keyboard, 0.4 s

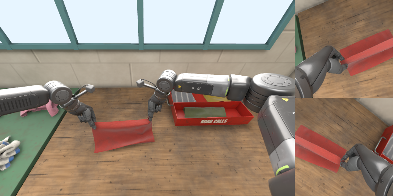R 17 487 381, -16 83 -54, -15 51 84, 0, tips 14 40 125, 17 54 126, 7 45 63, -10 43 56, -22 42 51. L -247 490 334, 35 82 -45, 15 -52 -84, 0, tips 16 -40 124, 16 -54 125, 7 -45 63, -10 -43 56, -22 -42 51. Base. Head -10 40. Camera 1386, 1 68 74, 100 -1 0

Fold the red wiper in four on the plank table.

R> a3 f33 w19 k7 l1 L> a4 f31 w20 k7 l1
